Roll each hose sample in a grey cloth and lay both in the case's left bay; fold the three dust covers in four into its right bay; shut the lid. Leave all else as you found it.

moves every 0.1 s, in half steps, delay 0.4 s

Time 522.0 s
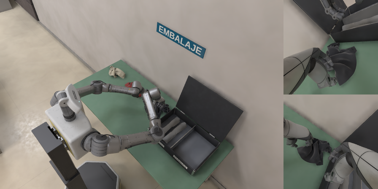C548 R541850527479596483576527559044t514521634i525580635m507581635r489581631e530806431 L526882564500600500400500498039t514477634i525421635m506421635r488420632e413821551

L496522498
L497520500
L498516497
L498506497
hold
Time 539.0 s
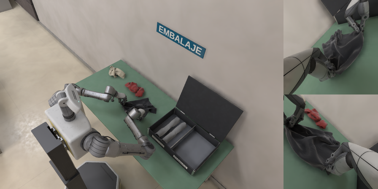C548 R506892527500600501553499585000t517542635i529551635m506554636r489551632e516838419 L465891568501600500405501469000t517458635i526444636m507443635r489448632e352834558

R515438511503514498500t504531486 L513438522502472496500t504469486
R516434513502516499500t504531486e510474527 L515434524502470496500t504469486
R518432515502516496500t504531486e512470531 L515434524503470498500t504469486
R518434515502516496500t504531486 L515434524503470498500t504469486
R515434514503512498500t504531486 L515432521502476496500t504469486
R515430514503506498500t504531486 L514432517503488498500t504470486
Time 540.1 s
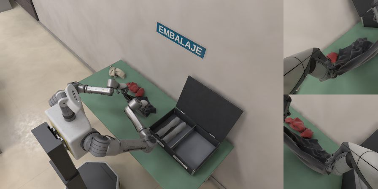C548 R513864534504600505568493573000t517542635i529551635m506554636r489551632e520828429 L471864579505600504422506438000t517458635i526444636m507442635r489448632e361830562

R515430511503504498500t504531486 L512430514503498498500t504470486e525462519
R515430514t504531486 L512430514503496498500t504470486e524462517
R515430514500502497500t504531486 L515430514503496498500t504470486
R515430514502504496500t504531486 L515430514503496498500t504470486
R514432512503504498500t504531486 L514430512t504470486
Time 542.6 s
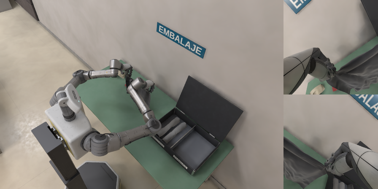C548 R524818545511599509572486568000t517542635i529551635m506554636r489551632e525802443 L481818591510599509427514433000t517458635i526444636m507442635r489448632e376808571

Rt504531486 Lt504470486
Rt504531486 Lt504470486
Rt504531486 Lt504470486
Rt504531486 Lt504470486
Rt504531486 Lt504470486
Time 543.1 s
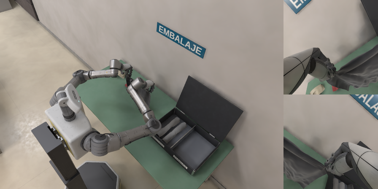C548 R524818545511599509572486568000t517542635i529551635m506554636r489551632e525802443 L481818591510599509427514433000t517458635i526444636m507442635r489448632e376808571

Rt504531486 Lt504470486
Rt504531486 Lt504470486
Rt504531486 Lt504470486
Rt504531486 Lt504470486
Rt504531486 Lt504470486
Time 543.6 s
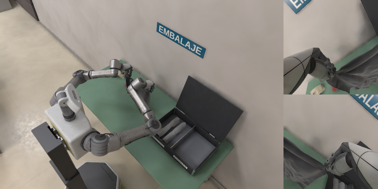C548 R524818545511599509572486568000t517542635i529551635m506554636r489551632e525802443 L481818591510599509427514433000t517458635i526444636m507442635r489448632e376808571

Rt504531486 Lt504470486
Rt504531486 Lt504470486
Rt504531486 Lt504470486
Rt504531486 Lt504470486
Rt504531486 Lt504470486
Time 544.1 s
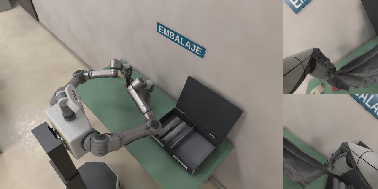C548 R524818545511599509572486568000t517542635i529551635m506554636r489551632e525802443 L481818591510599509427514433000t517458635i526444636m507442635r489448632e376808571

Rt504531486 Lt504470486
Rt504531486 Lt504470486
Rt504531486 Lt504470486
Rt504531486 Lt504470486
Rt504531486 Lt504470486
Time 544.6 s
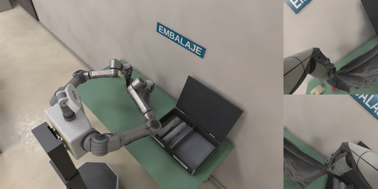C548 R524818545511599509572486568000t517542635i529551635m506554636r489551632e525802443 L481818591510599509427514433000t517458635i526444636m507442635r489448632e376808571

Rt504531486 Lt504470486
Rt504531486 Lt504470486
Rt504531486 Lt504470486
Rt504531486 Lt504470486
Rt504531486 Lt504470486
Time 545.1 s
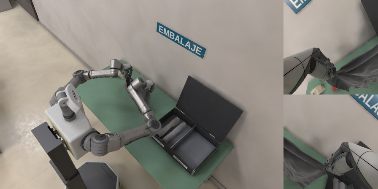C548 R524818545511599509572486568000t517542635i529551635m506554636r489551632e525802443 L481818591510599509427514433000t517458635i526444636m507442635r489448632e376808571

R511494502t504531486 L515492507t504470486
R527488510t504531486 L535482522t504470486
R536484516t504531486 L547476528t504470486
R537482518t504531486 L548476530502498499500t504470486
R537482518t504531486 L526488513t504470486
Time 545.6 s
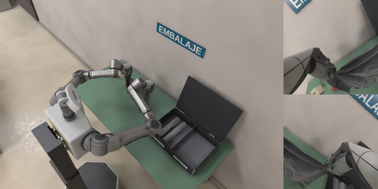C548 R524818545511599509572486568000t517542635i529551635m506554636r489551632e525802443 L481818591510599509427514433000t517458635i526444636m507442635r489448632e377807571

R536482516t504531486 L496506491500500500500t504470486
R513492501501500502500t504531486 L477516477t504470486
R485510482t504531486 L470520472498500501500t504470486e478514501
R472524471498500501500t504531486 L469522470t504470486e478514501
R470526468t504531486 L472522471500500503500t504470486e480516499
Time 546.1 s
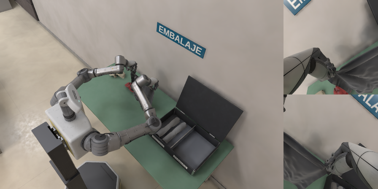C548 R534814551510599509572487568000t517542635i529551635m506554636r489551632e525797446 L491814597510599509428513432000t517458635i526444636m507442635r489448632e385804571

R470526468498502501500t504531486 L472528471498500504500t504470486e479520498
R471524469498500504500t504531486 L468532469t504470486e475522496
R468530469t504531486 L465536468t504470486
R464536467498500501500t504531486 L466538465498500501500t504470486
R463542465t504531486e499530481 L466540465t504470486
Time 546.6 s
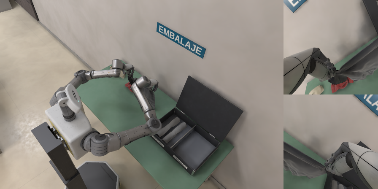C548 R529818546509599508573488568000t517542635i529551635m506554636r489551632e526803441 L483821590509599508427512432000t517458635i526444636m507442635r489448632e377809571

R463542465498500501500t504531486 L466540465498500501500t504470486
R465542464497500502500t504531486 L467540467t504470486
R465542464t504531486 L467540467500500503500t504470486
R463542465t504531486 L466538465498500504500t504470486
R463540465500500503500t504531486 L466538465t504470486
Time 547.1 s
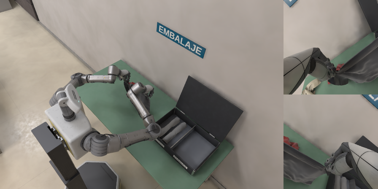C548 R520828537508599507573489568000t517542635i529551635m506554636r489551632e526811436 L474831582508599507427510432000t517458635i526444636m507442635r489448632e368817569

R463540465t504531486 L467538467t504470486
R465542464498500501500t504531486e493528480 L467540467498500501500t504470486
R465542464498500501500t504531486e493526480 L466540465t504470486
R463542465497500502500t504531486 L467540467t504470486
R464542467t504531486 L468542469500500503500t504470486
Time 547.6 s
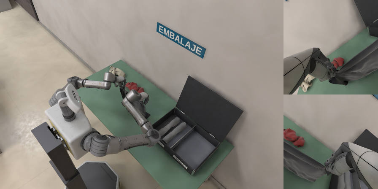C548 R510840528506600507573491568000t517542635i529551635m506554636r489551632e524821429 L465843573506600506427509432000t517458635i526444636m507442635r489448632e359824565

R465544468498500501500t504531486 L468542469t504470486e472516485
R467544467t504531486 L468542469497500502500t504470486
R467544467498500501500t504531486 L468540469t504470486
R467544467497500502500t504531486 L468540469t504470486
R467544467t504531486 L468542469500500503500t504470486
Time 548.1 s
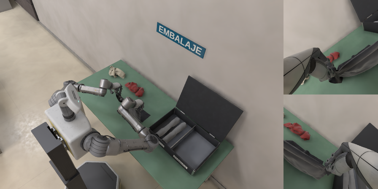C548 R500852519505600505573493568000t517542635i529551635m506554636r489551632e521830424 L456854564505600505427507432000t517458635i526444636m507442635r489448632e349830561

R467544467500500503500t504531486e489526478 L468542469t504470486
R467544467500500503500t504531486e489524478 L470542468498500501500t504470486
R467544467t504531486 L470540468498500501500t504470486
R467544467497500502500t504531486 L469538470500500503500t504470486
R468538469t504531486 L469536470498500504500t504470486
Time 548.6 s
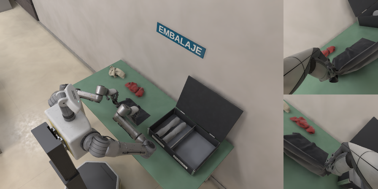C548 R491865510504600504573495568000t517542635i529551635m506554636r489551632e517838418 L447866556504600504427505432000t517458635i526444636m507442635r489448632e340836555

R469532470498500501500t504530486 L472532471t504470486
R469530470498500501500t504530486 L472528471498500501500t504470486
R469528470t504531486e488516484 L470526472498500501500t504470486e473504482
R469528470498500504500t504531487 L470526472498500501500t504470486e474504484
R470528472t504531487 L473526472498500501500t504470486e477506482
